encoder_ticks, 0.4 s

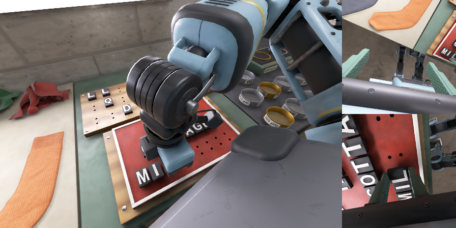R joints 149 37 -100 140 -75 79 21, 326 -125 855, 0 0 -100, -98 19 0, 37. L joints 169 43 -83 103 -47 115 -108, 378 210 1134, 0 0 -100, 0 -100 0, 110. Torso joints 272. Base. Head -38 48. Camera 216 -48 1171, 53 -41 -74, -61 -79 0
3740,2467,907,3638,1200,2942,2284,37,3971,2542,1102,3221,1513,3359,818,110,272,0,0,2048,1617,2594

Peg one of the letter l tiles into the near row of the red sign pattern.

3722,2465,892,3644,1168,2933,2294,27,3971,2541,1102,3221,1513,3359,818,110,272,0,0,2048,1617,2594
